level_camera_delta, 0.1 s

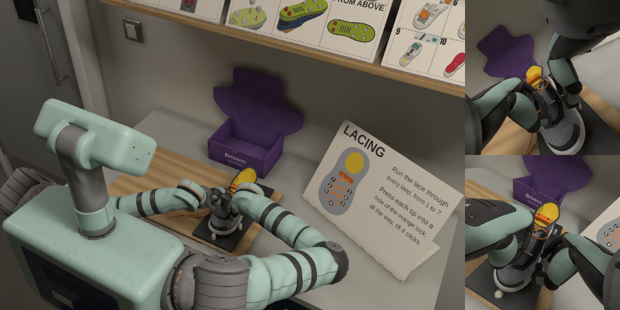R 8 1065 952, -41 91 5, 50 17 85, 6, tips 15 26 91, 15 52 91, 5 36 63. L -26 1060 972, 24 97 5, -41 15 -90, 0, tips 15 -32 90, 16 -44 92, 5 -38 53. Base. Camera 1150, 0 65 76, 100 0 0

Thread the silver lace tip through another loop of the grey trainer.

R500500500500500500499t500500500i500500500m500500500 L499500500t500495498i501506496m500500501 B500500500
